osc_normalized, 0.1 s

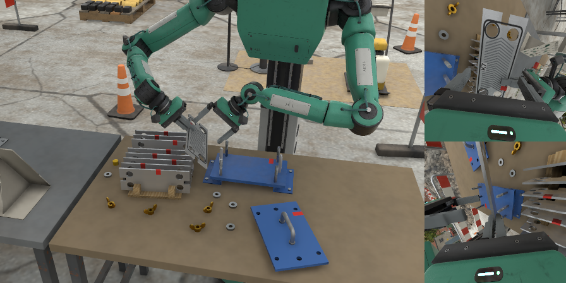R 434 -236 1089, -24 67 -71, 24 -66 -71, 5. L 444 -162 1105, 25 -66 -71, 25 -66 71, 110. Base. Camera 1679 280 1879, -80 -28 -53, -34 94 1

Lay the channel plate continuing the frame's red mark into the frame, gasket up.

[0.000, 0.000, 0.000, 0.000, 0.000, 0.000, 0.99, 0.018, -0.040, -0.047, 0.000, 0.000, 0.000, -1.00, 0.000, 0.000, 0.000]
